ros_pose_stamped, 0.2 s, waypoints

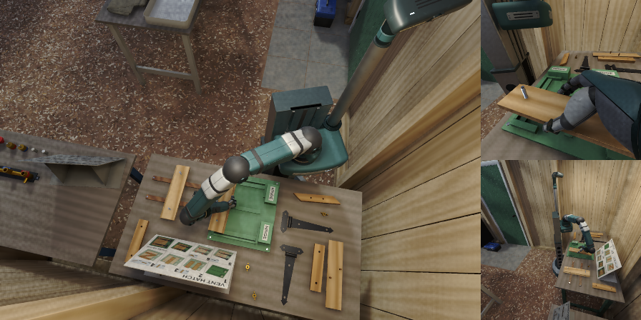R 159 -377 940, -64 27 -72, 39 92 0, 69, tips 15 3 125, 21 84 126, 4 91 125. Base. Camera 494 -339 2198, -38 5 -92, 15 99 -1
pose: {position: {x: 0.1592, y: -0.3766, z: 0.9403}, orientation: {x: -0.183, y: -0.908, z: -0.074, w: 0.370}}
gripper: {position: 0.0692}
thumb: {thumb_x: 0.0146, thumb_y: 0.0031, thumb_z: 0.1250}
index: {index_x: 0.0208, index_y: 0.0837, index_z: 0.1258}
middle: {middle_x: 0.0035, middle_y: 0.0910, middle_z: 0.1252}
base: {forward: 0.0000, left: 0.0000, turn_left: 0.000}

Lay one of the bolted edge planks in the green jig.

pose: {position: {x: 0.1582, y: -0.3769, z: 0.9407}, orientation: {x: -0.184, y: -0.909, z: -0.074, w: 0.367}}
gripper: {position: 0.0545}
thumb: {thumb_x: 0.0171, thumb_y: 0.0437, thumb_z: 0.1189}
index: {index_x: 0.0201, index_y: 0.0547, index_z: 0.1198}
middle: {middle_x: 0.0041, middle_y: 0.0774, middle_z: 0.1234}
base: {forward: 0.0045, left: 0.0000, turn_left: 0.008}
